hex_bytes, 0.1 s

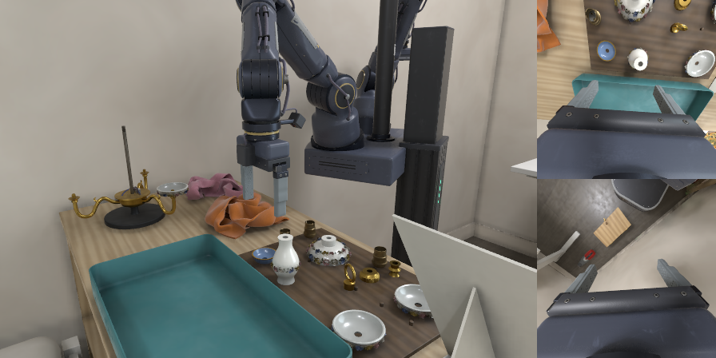R 531 84 1640, 0 100 0, -100 0 4, 110. L -16 253 685, -1 100 0, 55 0 -83, 100. Base. Camera 430, -1 29 96, 100 2 0

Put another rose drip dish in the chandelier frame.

80080080080080080000083995080880A7FE87F167800800800
